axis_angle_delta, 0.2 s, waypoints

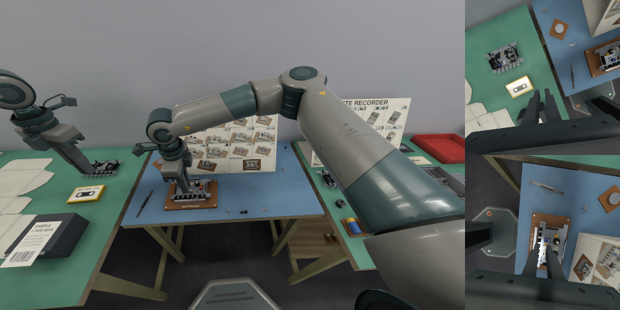R 467 142 84, 0 0 -100, 100 -3 0, 18. L 497 447 170, 0 0 -100, -24 -97 0, 14. Base. Camera 137 -1 558, 71 -5 -70, -7 -100 0

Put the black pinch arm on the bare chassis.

right position: -2.2 -6.5 0.4; rotation: -0.01 0.02 -1.00 3.0
left position: 0.0 -0.1 0.0; rotation: 1.00 -0.04 -0.04 0.1
base: 0.0 0.0 0.0
